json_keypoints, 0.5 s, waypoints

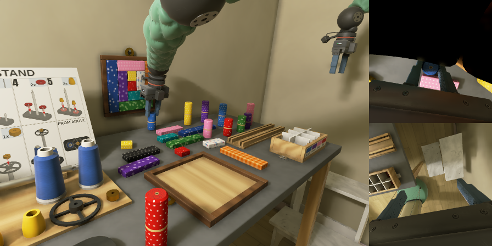R 546 -456 287, 0 0 -100, 0 -100 0, 110. L 1004 202 77, 21 1 -98, 2 -100 0, 35. Base. Camera 232 692 317, 72 -63 -29, -65 -76 5
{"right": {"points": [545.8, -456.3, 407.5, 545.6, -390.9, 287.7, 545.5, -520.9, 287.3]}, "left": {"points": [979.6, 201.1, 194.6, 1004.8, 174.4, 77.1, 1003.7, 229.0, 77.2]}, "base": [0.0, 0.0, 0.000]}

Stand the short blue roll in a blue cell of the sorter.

{"right": {"points": [545.3, -456.1, 407.7, 545.3, -390.8, 287.9, 545.2, -520.8, 287.5]}, "left": {"points": [945.5, 184.9, 276.5, 969.9, 161.1, 159.2, 971.8, 207.3, 159.3]}}
